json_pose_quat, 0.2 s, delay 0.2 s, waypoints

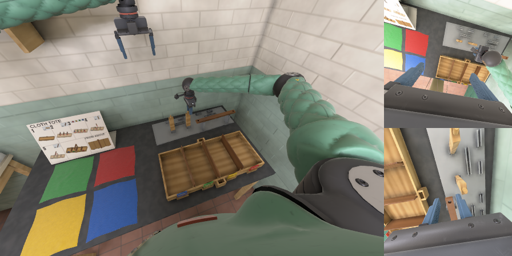R 818 -260 241, -1 0 -100, 100 1 -1, 38. L 797 -27 658, 0 0 -100, 0 -100 0, 110. Base. Head -20 48. Camera 143 -31 863, 62 -23 -75, -34 -94 0
{"right": {"position": [0.818, -0.260, 0.241], "rotation": [0.003, -0.702, -0.712, 0.002], "gripper": 0.038}, "left": {"position": [0.797, -0.027, 0.658], "rotation": [0.001, -1.000, 0.000, 0.001], "gripper": 0.110}, "base": [0.000, 0.000, 0.000], "head": [-0.350, 0.837]}

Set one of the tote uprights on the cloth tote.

{"right": {"position": [0.867, -0.264, 0.205], "rotation": [-0.002, -0.711, -0.703, 0.000], "gripper": 0.037}, "left": {"position": [0.796, -0.027, 0.658]}}
